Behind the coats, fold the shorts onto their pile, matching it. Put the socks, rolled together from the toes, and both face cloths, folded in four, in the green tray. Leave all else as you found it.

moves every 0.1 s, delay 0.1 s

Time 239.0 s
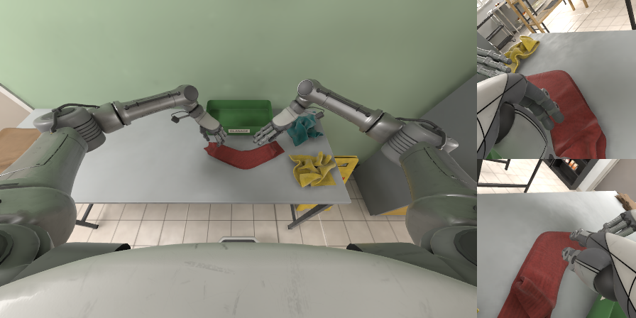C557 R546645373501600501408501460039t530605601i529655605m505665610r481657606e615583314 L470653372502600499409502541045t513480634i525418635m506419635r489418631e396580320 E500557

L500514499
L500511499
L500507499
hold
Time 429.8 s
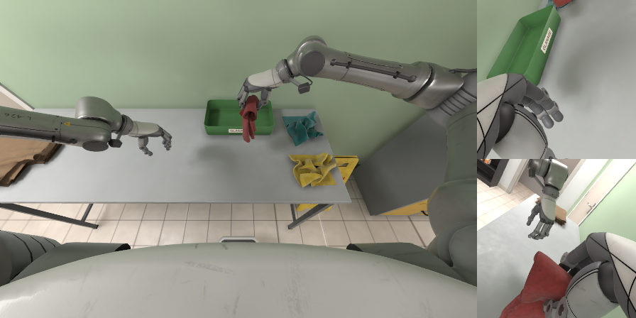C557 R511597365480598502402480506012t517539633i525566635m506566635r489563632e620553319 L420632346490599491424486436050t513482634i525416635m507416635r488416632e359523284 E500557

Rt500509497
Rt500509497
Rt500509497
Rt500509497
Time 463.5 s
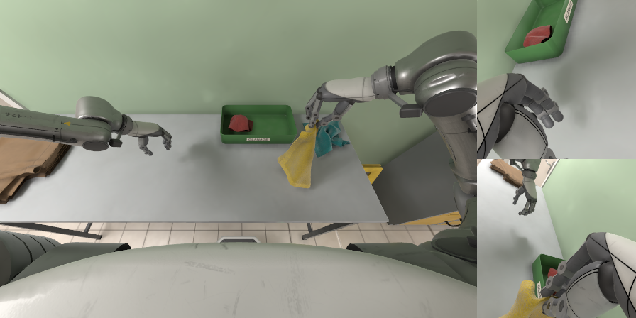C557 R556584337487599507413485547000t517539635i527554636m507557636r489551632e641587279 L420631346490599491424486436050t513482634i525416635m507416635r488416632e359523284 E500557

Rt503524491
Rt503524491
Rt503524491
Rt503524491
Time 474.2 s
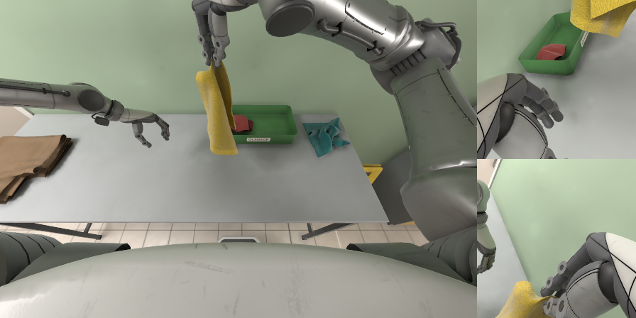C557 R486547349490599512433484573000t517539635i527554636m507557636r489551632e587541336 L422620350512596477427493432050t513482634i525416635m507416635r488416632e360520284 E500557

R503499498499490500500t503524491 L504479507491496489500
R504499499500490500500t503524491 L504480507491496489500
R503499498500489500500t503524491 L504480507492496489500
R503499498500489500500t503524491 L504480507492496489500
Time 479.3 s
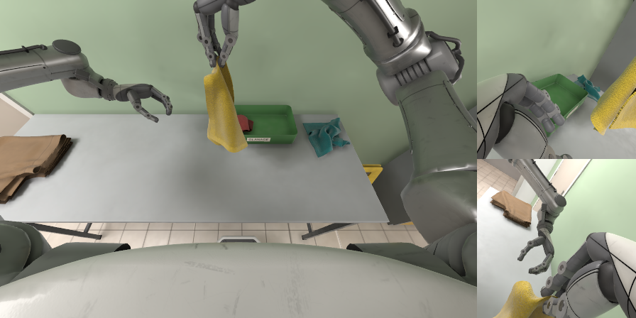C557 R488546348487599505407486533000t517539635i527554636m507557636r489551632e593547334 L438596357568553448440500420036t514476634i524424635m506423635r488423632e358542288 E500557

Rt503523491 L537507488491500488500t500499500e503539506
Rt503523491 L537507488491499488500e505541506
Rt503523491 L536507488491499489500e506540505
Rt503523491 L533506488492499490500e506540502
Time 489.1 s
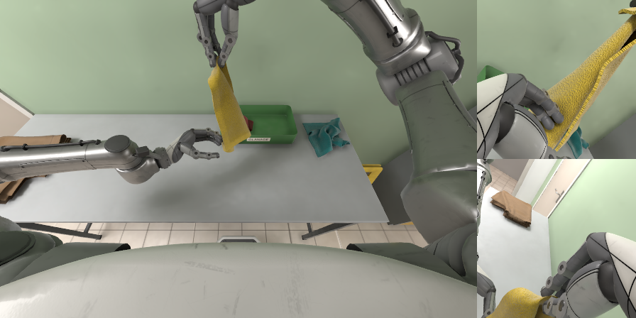C557 R488546348487599505407486533000t517539635i527554636m507557636r489551632e593547335 L484601328598517491490500400045t514480634i525419635m507418635r488418632e355565279 E500557

Rt503523491
Rt503523491
Rt503523491
Rt503523491
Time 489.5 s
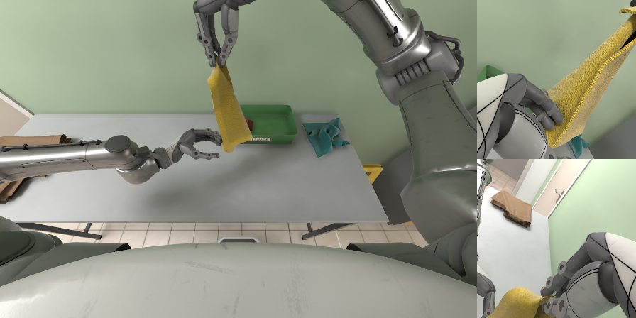C557 R488546348487599505407486533000t517539635i527554636m507557636r489551632e593547335 L484601328598517491490500400045t514480634i525419635m507418635r488418632e355565279 E500557

Rt503523491
Rt503523491
Rt503523491
Rt503523491
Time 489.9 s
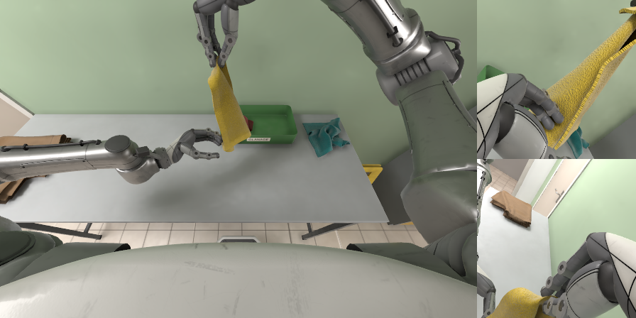C557 R488546348487599505407486533000t517539635i527554636m507557636r489551632e593547335 L484601328598517491490500400045t514480634i525419635m507418635r488418632e355565279 E500557

Rt503523491
Rt503523491 L498499499500500501500t500498500r500502500
Rt503523491 L492499500501500502500t501493499i500502500m500501500r500506500
R501499498500499500500t503523491 L485498500501501504500t500499500i500501500r500501500
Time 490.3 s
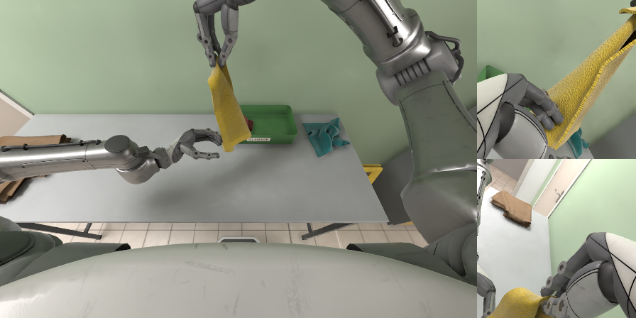C557 R488546348487599505407486533000t517539635i527554636m507557636r489551632e593547335 L483601328598518491490500400044t514479634i525419635m507419635r488419632e355564278 E500557

R500499498t503523491 L477498501501502505500i500501500m500502500
R500499499t503523491 L469497502501504506500m500501500
R499499500t503523491 L461497502501504508500
R498499500t503523491 L457497502501505509500
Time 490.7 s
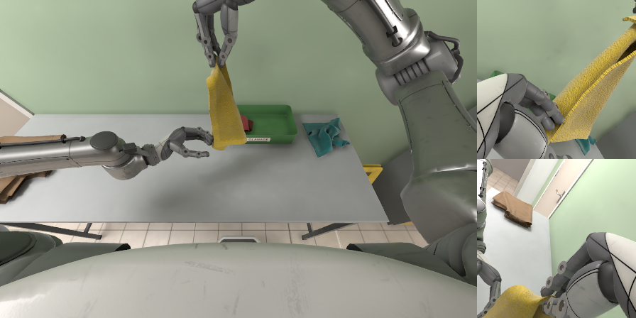C557 R488546348487599505406486532000t517539635i527554636m507557636r489551632e593547335 L474601328596524488487501401041t514478634i524420635m506420635r488420632e352557272 E500557

R497499500t503523491 L456497501501505509500
R496499501t503523491 L455498500502504510500
R495499501t503523491 L455497499502504511500
R494499502t503523491 L456497499503505512500e497484473
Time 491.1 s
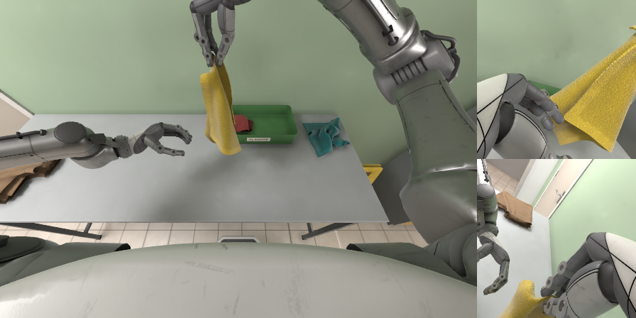C557 R486546349487599505406486532000t517539635i527554636m507557636r489551632e591547336 L453601329590539482481500402042t514478634i524420635m506420635r488420632e347545254 E500557

R491500504t503523491 L456497498503505513500
R485501506t503523491 L456498497504504515500
R477502509500500500500t503523491 L456498496505504516500
R470503512t503523491 L457500495505504516500
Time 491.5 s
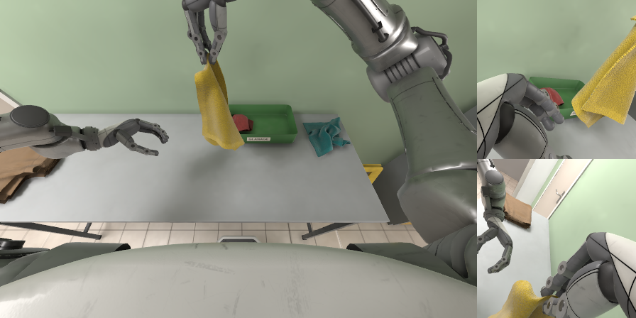C557 R482546351487599505406486532000t517539635i527554636m507557636r489551632e587546337 L436600328581554479475500403042t514478634i524420635m506420635r488420632e348536247 E500557

R466503515500500500500t503523491 L459501494505503516500
R463504516t503523491 L460501493505503516500
R462505517t503523491 L462500492505503517500
R462505517t503523491 L463500492505503517500e513466497
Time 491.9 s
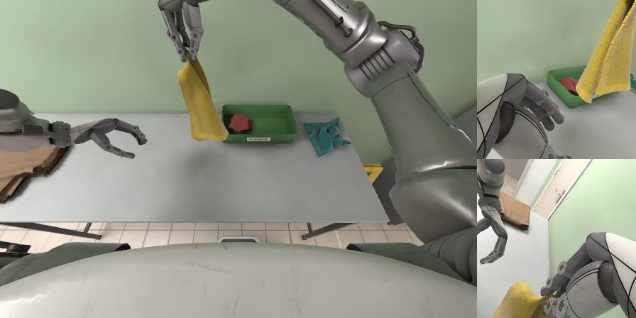C557 R466548358488599504406487532000t517539635i527554636m507557636r489551632e571545340 L416602326564575481470501405042t514478634i524420635m506420635r488420632e354513245 E500557

R464506516t503523491 L465501491506503517500e509476493
R465506515t503523491 L465502491506503517500e507482489
R466508515t503523491 L466503490505502517500e508484490
R466509515t503523491 L467503490505502517500e508486490
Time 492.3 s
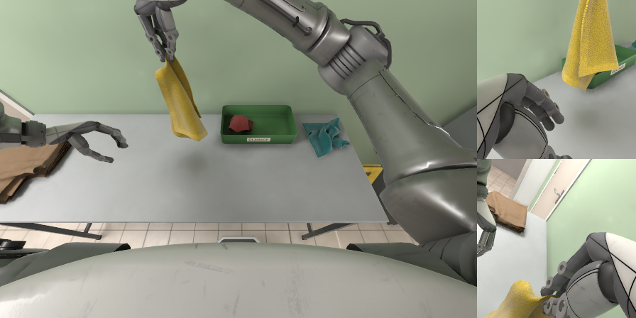C557 R452552364488599504406487532000t517539635i527554636m507557636r489551632e560544340 L402604324546588485467501406042t514478634i524420635m506420635r488420632e357506242 E500557

R466511516t503523491 L467504490506501517500e507488490
R466514517t503523491 L466505490507501517500e506490490
R466517518t503523491 L467506489507501516500
R468518517t503523491 L470506490506501515500
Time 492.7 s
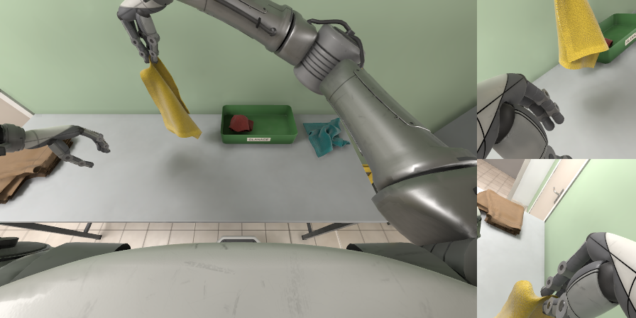C557 R438556371488599504406487532000t517539635i527554636m507557636r489551632e546544339 L387607320524597492465500406042t514478634i524420635m506420635r488420632e361500237 E500557

R473516515t503523491 L475506491505501514500
R479513512t503523491 L482504493504501512500
R486509509t503523491 L488503494503501509500
R492506505t503523491 L494501495502501505500
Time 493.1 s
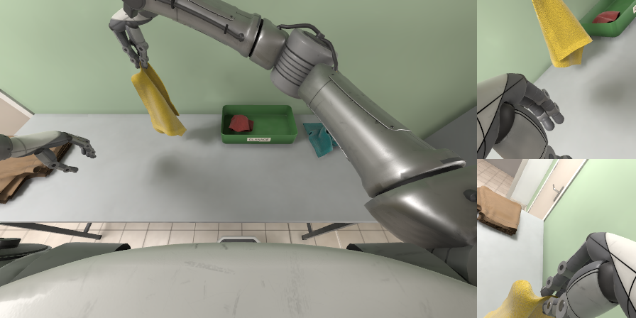C557 R425564378488599504406487532000t517539635i527554636m507557636r489551632e532545336 L374610317503600499464500407042t514478634i524420635m506420635r488420632e366493238 E500557

Rt503523491 L498500497
Rt503523491 L500499498500500501500
Rt503523491
Rt503523491
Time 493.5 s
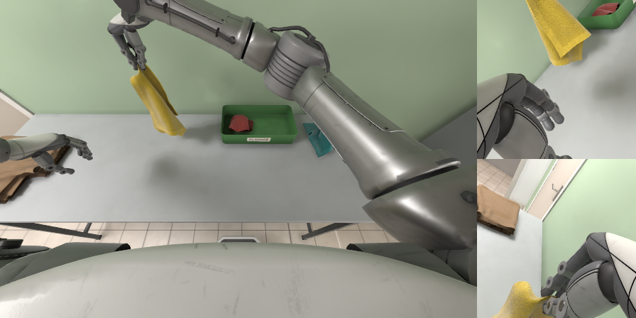C557 R423565380487599504406487532000t517539635i527554636m507557636r489551632e530545336 L373610317500600500463500407042t514478634i524420635m506420635r488420632e366493238 E500557

Rt503523491
Rt503523491
Rt503523491
Rt503523491
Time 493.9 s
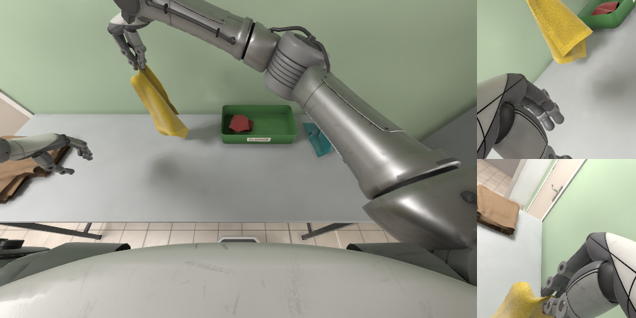C557 R423565380487599504406487532000t517539635i527554636m507557636r489551632e530545336 L373610317500600500463500407042t514478634i524420635m506420635r488420632e366492238 E500557

Rt503523491
Rt503523491
Rt503523491
Rt503523491
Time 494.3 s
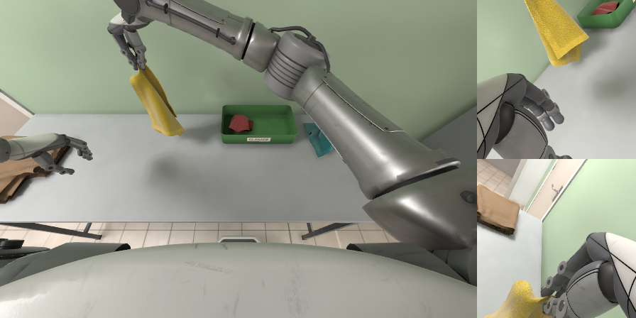C557 R423565380487599504406487532000t517539635i527554636m507557636r489551632e530545336 L373610317500600500463500407042t514478634i524420635m506420635r488420632e366492238 E500557

Rt503523491
Rt503523491
Rt503523491
Rt503523491
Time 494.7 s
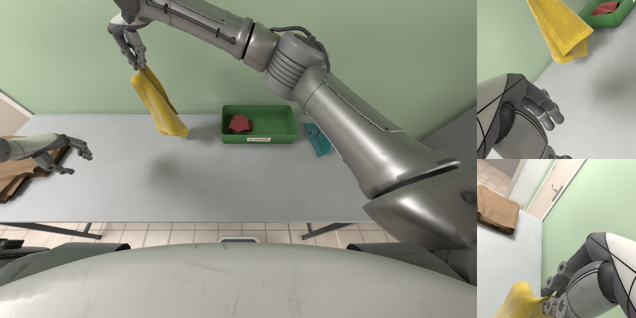C557 R423565380487599504406487532000t517539635i527554636m507557636r489551632e530545336 L373611317500600500463500407042t514478634i524420635m506420635r488420632e366492238 E500557

Rt503523491
Rt503523491
Rt503523491
Rt503523491
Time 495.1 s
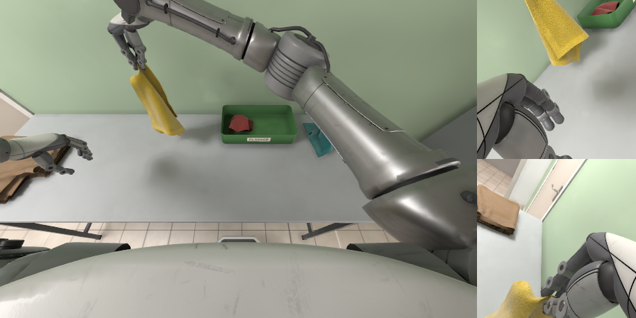C557 R423565380487599504406487532000t517539635i527554636m507557636r489551632e530545336 L373611317500600500463500407042t514478634i524420635m506420635r488420632e366492238 E500557

Rt503523491
Rt503523491
Rt503523491
Rt503523491
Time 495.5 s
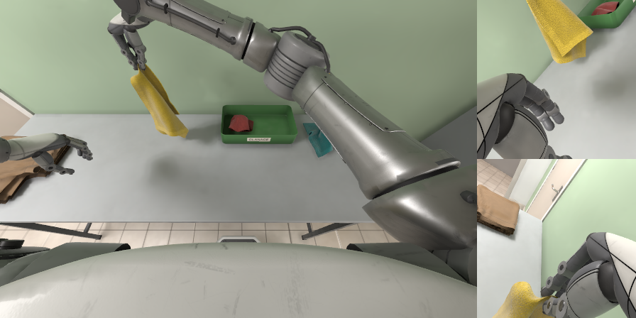C557 R423565380487599504406487532000t517539635i527554636m507557636r489551632e530545336 L373611317500600500463500407042t514478634i524420635m506420635r488420632e366492238 E500557

Rt503523491
Rt503523491
Rt503523491
Rt503523491
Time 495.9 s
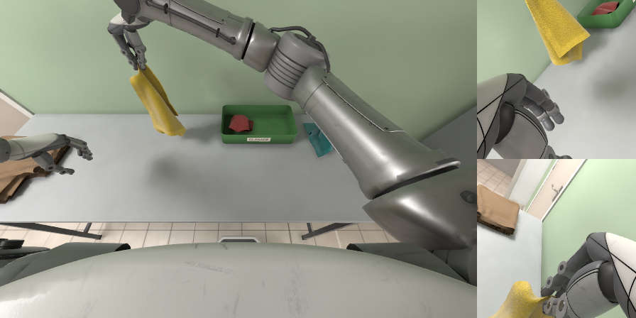C557 R423565380487599504406487532000t517539635i527554636m507557636r489551632e530545336 L373611317500600500463500407042t514478634i524420635m506420635r488420632e366492238 E500557

Rt503523491
Rt503523491
Rt503523491
Rt503523491
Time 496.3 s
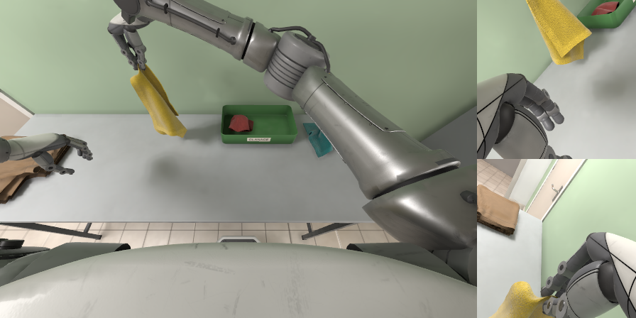C557 R423565380487599504406487532000t517539635i527554636m507557636r489551632e530545336 L373611317500600500463500407042t514478634i524420635m506420635r488420632e366492238 E500557

Rt503523491
Rt503523491
Rt503523491
Rt503523491
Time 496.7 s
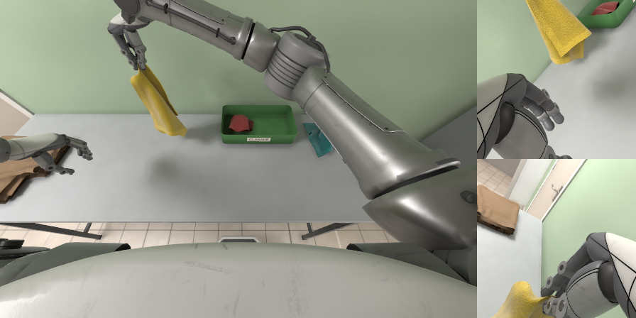C557 R423565380487599504406487532000t517539635i527554636m507557636r489551632e530545336 L373611317500600500463500407042t514478634i524420635m506420635r488420632e366492238 E500557

Rt503523491
Rt503523491
Rt503523491
Rt503523491
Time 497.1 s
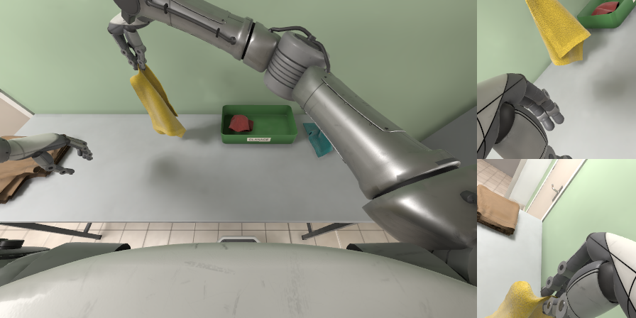C557 R423565380487599504406487532000t517539635i527554636m507557636r489551632e530545336 L373611317500600500463500407042t514478634i524420635m506420635r488420632e366492238 E500557

Rt503523491
Rt503523491
Rt503523491
Rt503523491
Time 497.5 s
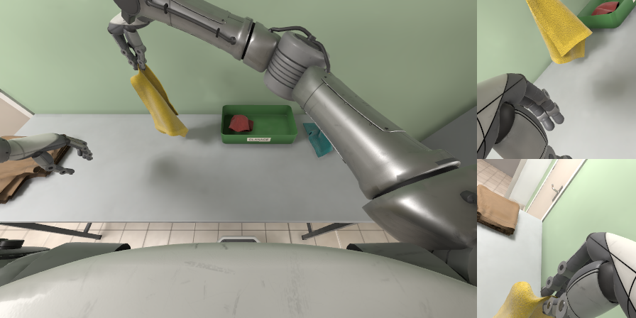C557 R423565380487599504406487532000t517539635i527554636m507557636r489551632e530545336 L373611317500600500463500407042t514478634i524420635m506420635r488420632e366492238 E500557

Rt503523491
Rt503523491
Rt503523491
Rt503523491
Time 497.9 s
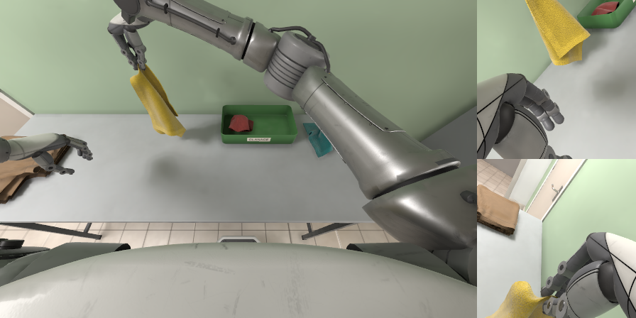C557 R423565380487599504406487532000t517539635i527554636m507557636r489551632e530545336 L373611317500600500463500407042t514478634i524420635m506420635r488420632e366492238 E500557

Rt503523491
Rt503523491
Rt503523491
Rt503523491
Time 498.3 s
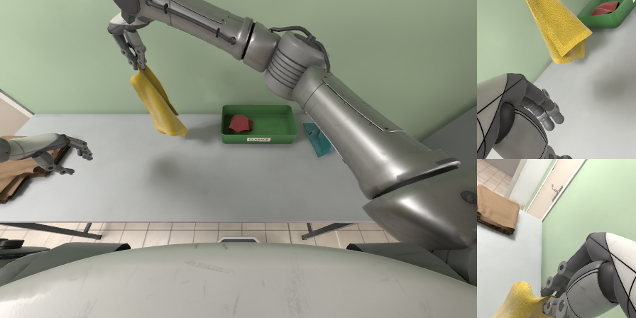C557 R423565380487599504406487532000t517539635i527554636m507557636r489551632e530545336 L373611317500600500463500407042t514478634i524420635m506420635r488420632e366492238 E500557

Rt503523491
Rt503523491
Rt503523491
Rt503523491
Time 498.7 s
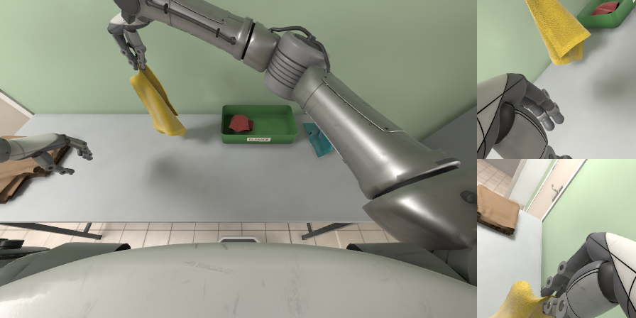C557 R423565380487599504406487532000t517539635i527554636m507557636r489551632e530545336 L373611317500600500463500407042t514478634i524420635m506420635r488420632e366492238 E500557

Rt503523491
Rt503523491
Rt503523491
Rt503523491
